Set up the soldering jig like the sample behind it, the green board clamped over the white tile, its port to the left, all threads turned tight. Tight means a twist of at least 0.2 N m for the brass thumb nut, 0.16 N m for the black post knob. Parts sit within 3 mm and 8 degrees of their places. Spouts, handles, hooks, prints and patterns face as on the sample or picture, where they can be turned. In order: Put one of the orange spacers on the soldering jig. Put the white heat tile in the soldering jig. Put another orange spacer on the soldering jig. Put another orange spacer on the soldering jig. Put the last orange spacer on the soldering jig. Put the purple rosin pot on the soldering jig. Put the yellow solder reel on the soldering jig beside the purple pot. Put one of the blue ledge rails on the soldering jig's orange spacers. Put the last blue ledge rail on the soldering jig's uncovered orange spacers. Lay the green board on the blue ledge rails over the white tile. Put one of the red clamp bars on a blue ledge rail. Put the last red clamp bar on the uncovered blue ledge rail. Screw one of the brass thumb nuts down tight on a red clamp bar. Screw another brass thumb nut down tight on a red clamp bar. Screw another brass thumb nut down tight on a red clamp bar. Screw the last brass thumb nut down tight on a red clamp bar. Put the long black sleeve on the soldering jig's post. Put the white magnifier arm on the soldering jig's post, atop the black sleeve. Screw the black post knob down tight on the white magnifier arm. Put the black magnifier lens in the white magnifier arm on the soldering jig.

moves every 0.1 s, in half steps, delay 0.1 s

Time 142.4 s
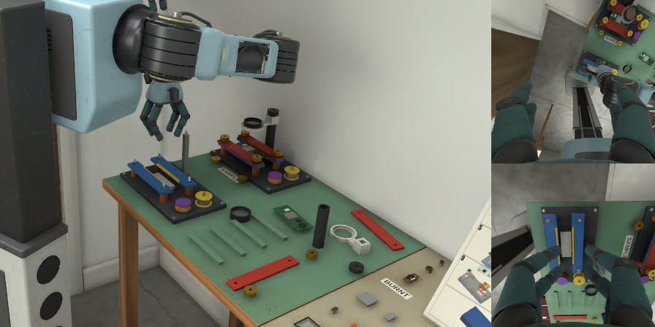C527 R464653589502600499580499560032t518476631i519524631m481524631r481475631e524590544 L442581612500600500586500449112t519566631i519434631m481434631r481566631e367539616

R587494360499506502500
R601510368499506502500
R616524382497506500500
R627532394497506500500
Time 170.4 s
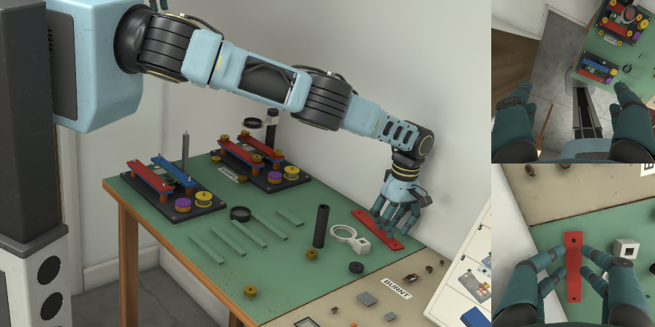C527 R598682541500600500409500458021t519482631i519518631m481518631r481482631e541594502 L442581611500600500586500449112t519566631i519434631m481434631r481566631e367539616

hold
Rr500499501
hold
R496498502
R496502502
R493508502
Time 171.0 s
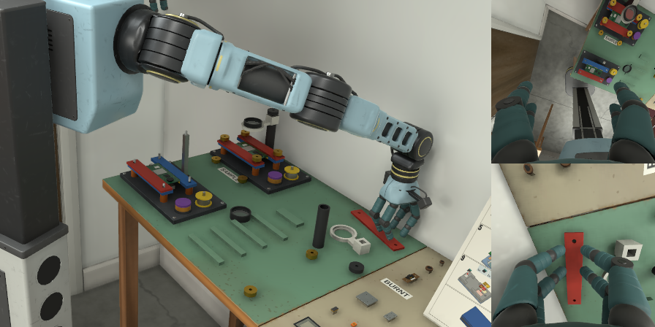C527 R598682541500600500409500458021t519482631i519518631m481518631r481482631e540595502 L443581612500600500586500449112t519566631i519434631m481434631r481566631e367539616

R493514502
R493518502
R494518501
R496514499
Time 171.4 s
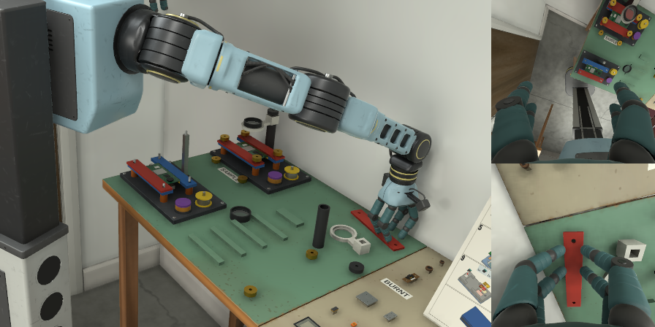C527 R598685542500600500409500458021t519482631i519518631m481518631r481482632e540596503 L443581612500600500586500449112t519566631i519434631m481434631r481566631e367539616

R496510499
R496506499
hold
Rr500500499
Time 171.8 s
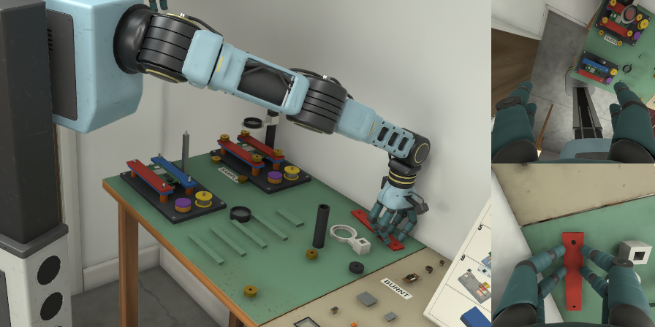C527 R598686542500600500409500458020t519482631i519518631m481518631r481482632e539597505 L442581611500600500586500449112t519566631i519434631m481434631r481566631e367539616

Rm500501500
Rt500505500i500496500m500496500r500506499
Rr500505500
hold
Rt500506500i500496500m500495500r500505500
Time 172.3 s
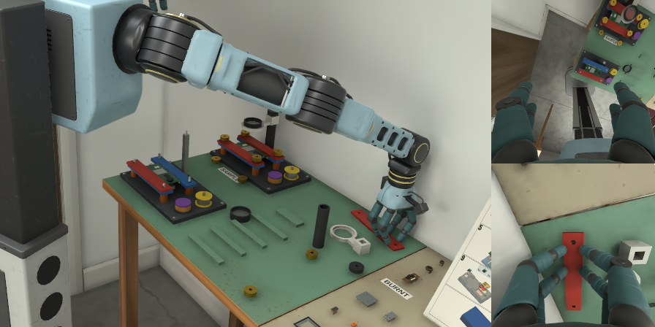C527 R598686542500600500409500458016t519484631i519516631m481517631r481484631e539597505 L442581611500600500586500449112t519566631i519434631m481434631r481566631e367539616

Rt500505500i500496500m500495500r500505500
Rt499500500i500501500m500499500
Rt500504498i500494498m500494498r500505498
Rt500510495i500485493m500485493r500514493
Rt500516492i500477489m500476488r500522488
Rt500517492i500476488m500475487r500524487
Rm500475488r500524488
hold
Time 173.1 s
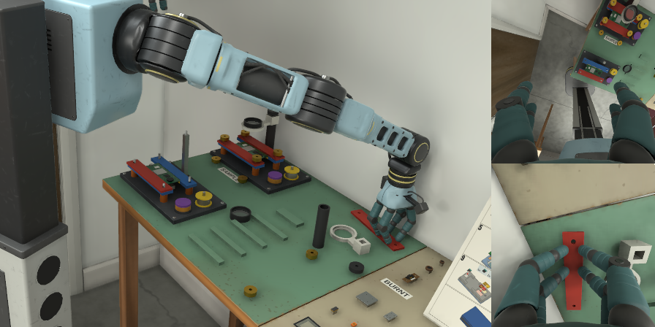C527 R598686542500600500409500458013t519486631i519515631m481515631r481486631e539597505 L442581612500600500586500449112t519566631i519434631m481434631r481566631e367539616

hold
R497490498
R493472499
R472454506
R445438515500498500500
R408430527500496500500
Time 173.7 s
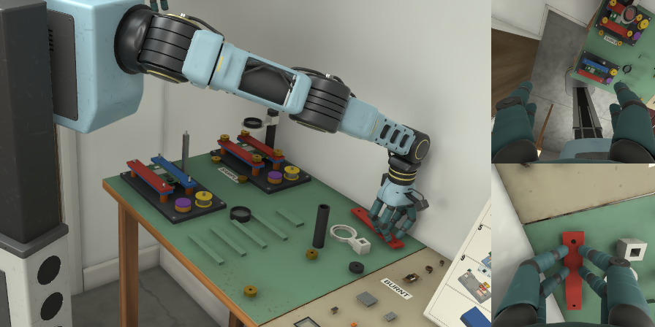C527 R597684542500600500409500458013t519486631i519515631m481515631r481486631e540595502 L443581612500600500586500449112t519566631i519434631m481434631r481566631e367539616

R380428535500494500500
R363428542500494500500
R354430546502494501500
R349432546500492503500
